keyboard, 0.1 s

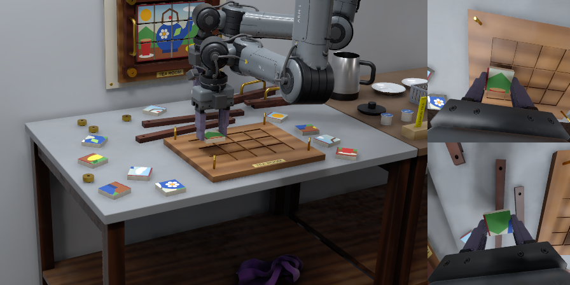R -6 615 1966, 0 100 0, 61 0 -80, 52. L 17 642 1686, 0 100 0, 89 0 46, 52. Base. Camera 707, 1 37 93, 100 -3 0

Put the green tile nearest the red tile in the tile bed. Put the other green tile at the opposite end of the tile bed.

R> x10 L> d1 f5 s1 x10
